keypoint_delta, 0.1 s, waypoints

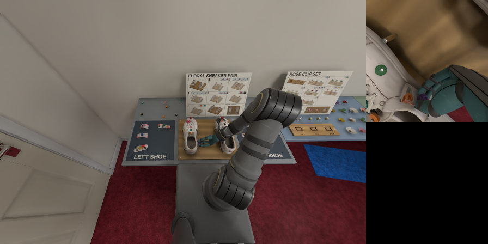R 92 655 299, -99 10 -11, 12 98 -15, 10, tips 13 27 105, 20 48 105, 5 51 105. Base. Head 0 56. Camera 1536, 0 83 56, 100 0 0

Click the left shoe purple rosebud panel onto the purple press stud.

R493500499501510498499491500t502516495i498493497m500494498 B501500500 E497499
